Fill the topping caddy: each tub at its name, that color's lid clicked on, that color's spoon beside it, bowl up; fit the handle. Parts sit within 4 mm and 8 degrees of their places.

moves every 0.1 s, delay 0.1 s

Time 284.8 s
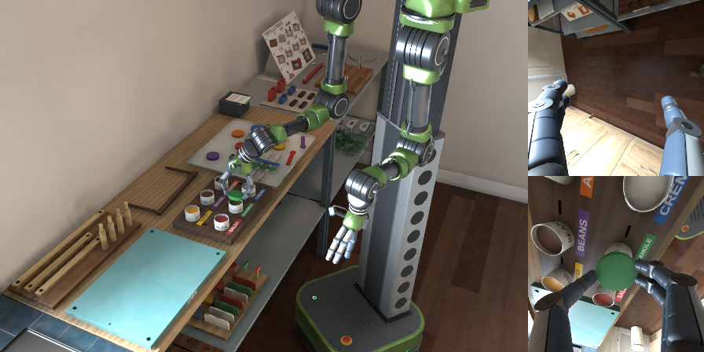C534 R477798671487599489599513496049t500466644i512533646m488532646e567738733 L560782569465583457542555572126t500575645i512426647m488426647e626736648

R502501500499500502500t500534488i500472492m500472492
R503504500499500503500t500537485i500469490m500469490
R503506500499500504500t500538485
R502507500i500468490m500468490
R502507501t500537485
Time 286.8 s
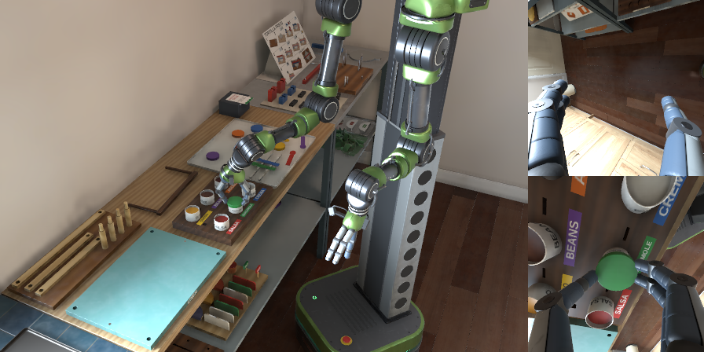C534 R476805669504600502600496497048t500467644i512533646m488532646e557737724 L560782569465583457542555572126t500575645i512426647m488426647e626736648

R502509501
R502511501
R501512501
R501513501
hold
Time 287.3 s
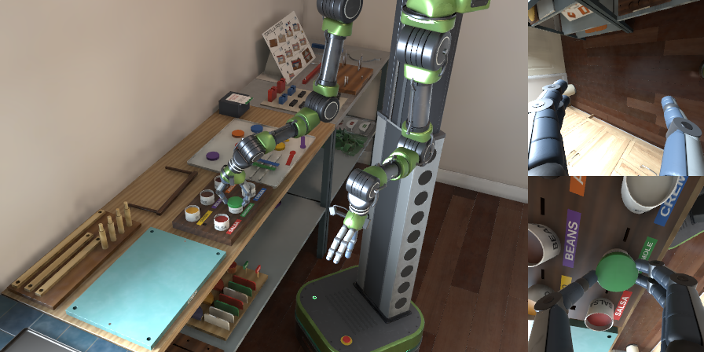C534 R476807669503600501600497497048t500468644i512533646m488533646e556737724 L561782569465583457542556572126t500575645i512426647m488426647e626736648

R502511501
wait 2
R501503501t500520495i500483497m500483497
R501497500t500501500i500499500m500499500
R500496500t500499500i500501500m500501500
Rt500498500i500502500m500502500
Rt500497500i500503500m500503500
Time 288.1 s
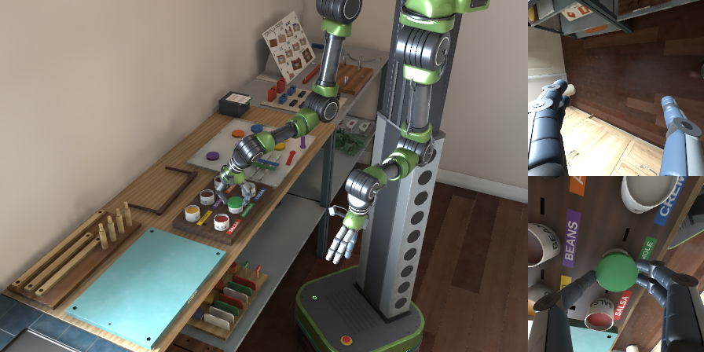C534 R476806669504600502600496496052t500466644i512535647m488534647e556737724 L560782569465583457542555572126t500575645i512426647m488426647e626737648

Rt500495500i500504500m500504500
Rt500495501i500504500m500504500
R501499501i500502500
hold
R501498501t500498501i500502500m500502500
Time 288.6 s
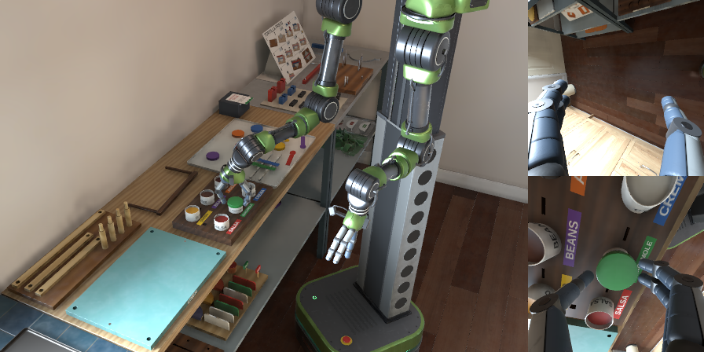C534 R476806669504600502600497497063t500460645i512540647m488539647e556737724 L560782569465583457542555572126t500575645i512426647m488426647e626736648

R501492501
R501485501i500501500
R501482500
R501484502
R499486508
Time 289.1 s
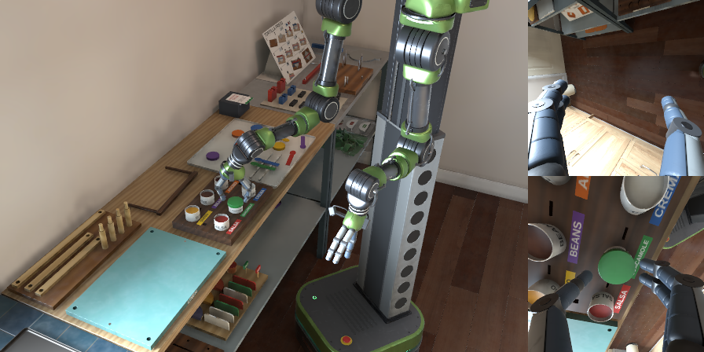C534 R476801669503600501600497496066t500458646i512541647m488541647e557737724 L560782569465583457542555572126t500575645i512426647m488426647e626736648

R496489517500502500500
R491493534500505500500
R487496549500509500500
R483500562500515501500
R482502569500519501500
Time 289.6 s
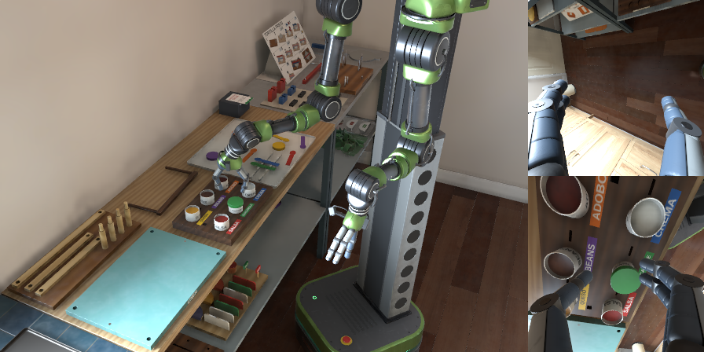C534 R472797681504600501599496490066t500458646i512541647m488541647e559738727 L560782569465583457542555572126t500575645i512426647m488426647e626736648

R481504573500521501500
R481504573501521501500
R481505574501522501500
R481505573501522501500
R480505574500522501500
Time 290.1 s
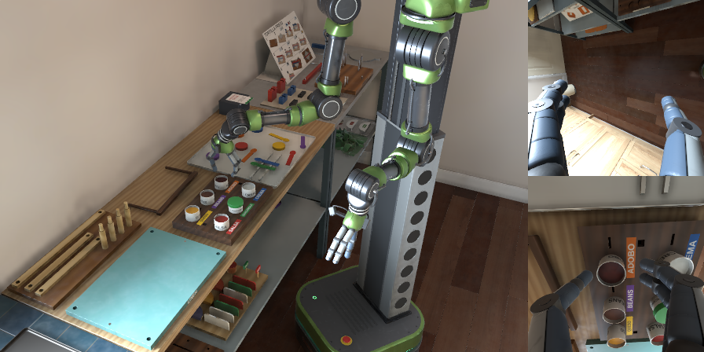C534 R463800716503600499590497456066t500458646i512541647m488541647e560738731 L560782569465583457542555572126t500575645i512426647m488426647e626736648

R480505574500522501500
R480504574501522501500
R480504574501522501500
R480505573501521501500
R481505572501520501500
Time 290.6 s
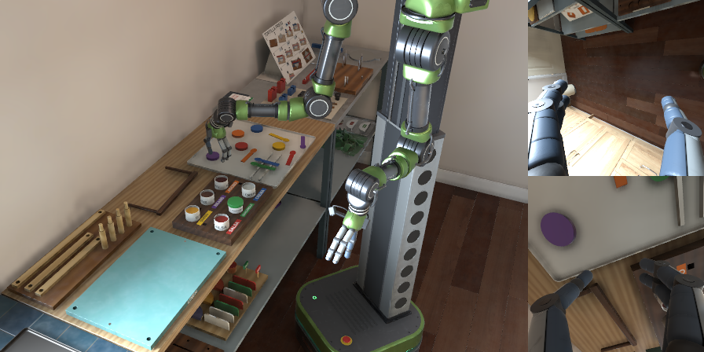C534 R454802748502600498570497429066t500458646i512541647m488541647e551737733 L560782569465583457542555572126t500575645i512426647m488426647e626736648

R483507564501515500500
R486509554501510500500
R490513536500505500500
R495514520
R498510508
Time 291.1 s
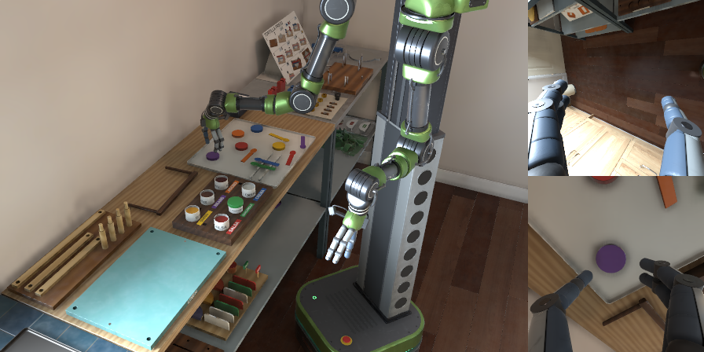C534 R448806769502600498559497419066t500458646i512541647m488541647e541735738 L560782569465583457542555572126t500575645i512426647m488426647e626736648

R501505502
R501500500501500501500
hold
hold
hold
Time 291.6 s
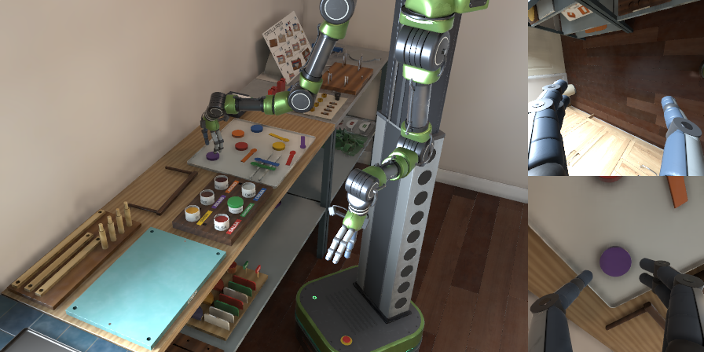C534 R447808770501600498559498419066t500458646i512541647m488541647e540734739 L560782569465583457542555572126t500575645i512426647m488426647e626736648

hold
hold
R501499499
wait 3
R501509500
R501517500
R501522500
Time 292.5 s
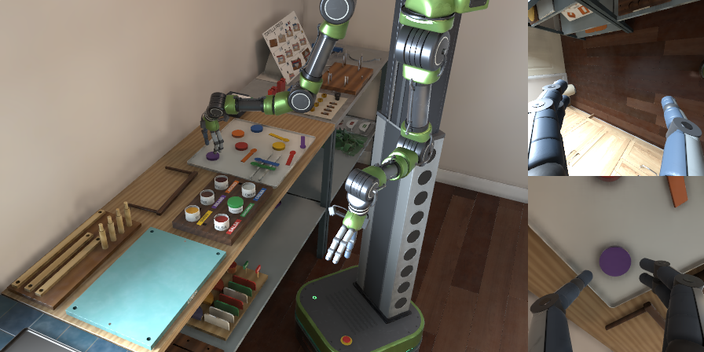C534 R447809770501600498559498419066t500458646i512541647m488541647e540734738 L560782569465583457542555572126t500575645i512426647m488426647e626736648

R501521500t500504500i500496500m500496500
R501518499t500505500i500495500m500495500
R502514499t500505500i500495500m500495500
R501508499t500505500i500495500m500495500
R501503500t500505500i500495500m500495500
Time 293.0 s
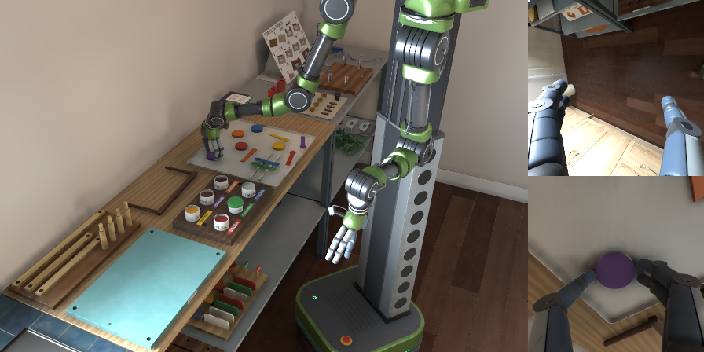C534 R448818770501600498559498419057t500463646i512536647m488536647e537733739 L560782569465583457542555572126t500575645i512426647m488426647e626736648

Rt500505500i500495500m500495500
Rt500501500i500499500m500495500
Rt500509498i500494499m500494499
Rt500518495i500487497m500488497
Rt500526492i500481495m500482495
Ri500482496
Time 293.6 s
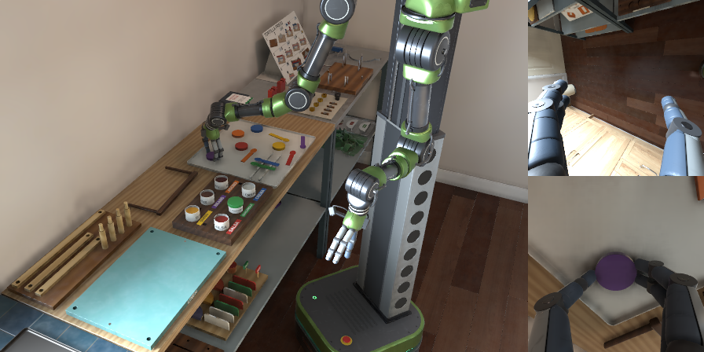C534 R447819770500600499559499419051t500465645i512533646m488533647e537733739 L560782569465583457542555572126t500575645i512426647m488426647e626736648

Ri500480496m500481496
R502499500
R502492500
R502485500
R501481500
R501482499
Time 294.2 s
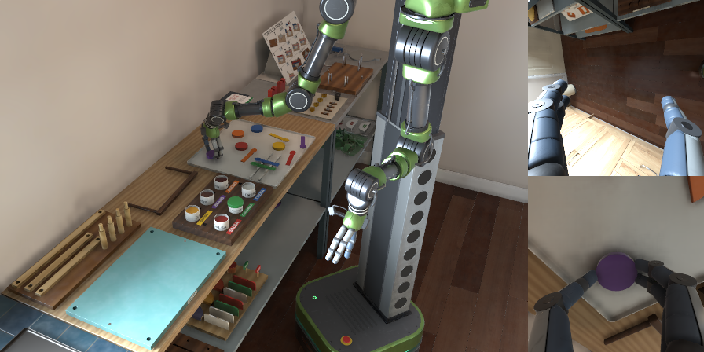C534 R447816770501600498559498419049t500467644i512533647m488533646e538734739 L560782569465583457542555572126t500575645i512426647m488426647e626736648

R501483494
R501484486500499500500
R502484471499495501500
R503484456499491502500
R503484441498487503500
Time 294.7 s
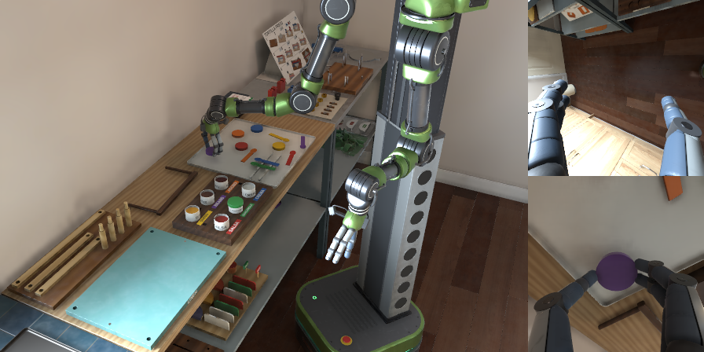C534 R448808761500600498563498422049t500467644i512533647m488533647e543735736 L560782569465583457542555572126t500575645i512426647m488426647e626736648

R503485432498483504500
R504485427498481505500
R504486426499480505500
R504486427499480506500
R503486427499480506500
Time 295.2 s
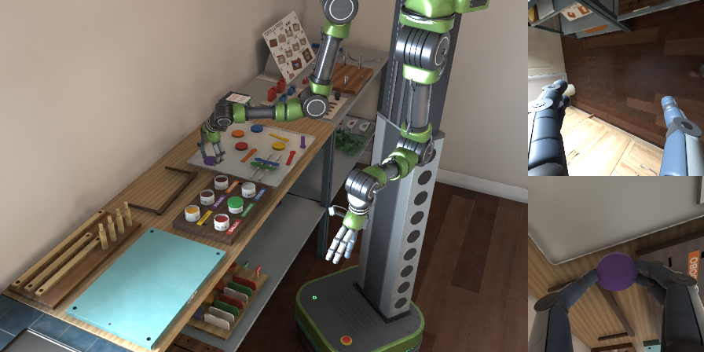C534 R449802730494600496582503442049t500467644i512533647m488533647e552737731 L560782569465583457542555572126t500575645i512426647m488426647e626736648

R504487427498480506500t500523494i500480495m500480495
R503486426499481505500
R504487427499481505500
R503488429500482505500
R503492437499486505500
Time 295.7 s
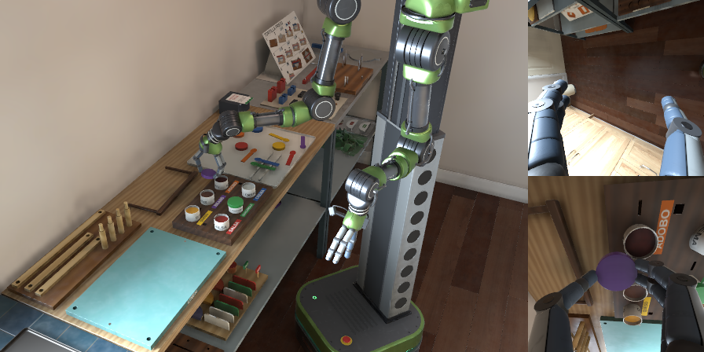C534 R450797701488599493593509466049t500467644i512533647m488533646e554737728 L560782569465583457542555572126t500575645i512426647m488426647e626736648

R502497448499491503500
R502504467
R502510482
R501509494
hold
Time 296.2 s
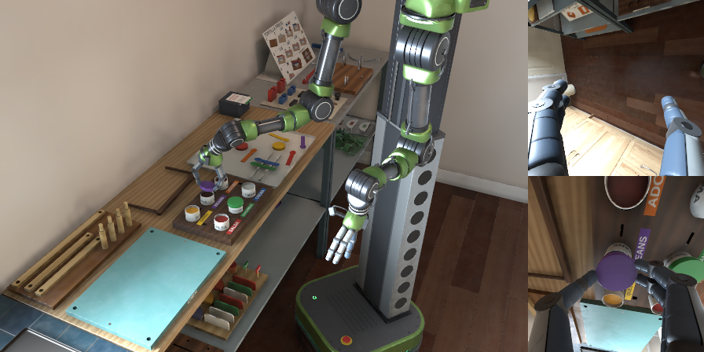C534 R451798683486599491596512476049t500467644i512533647m488533646e551737724 L560782569465583457542555572126t500575645i512426647m488426647e626736648

hold
hold
hold
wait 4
R502502501500500503500t500533489i500471491m500472491
R503504501499500505500t500536486i500468489m500468489
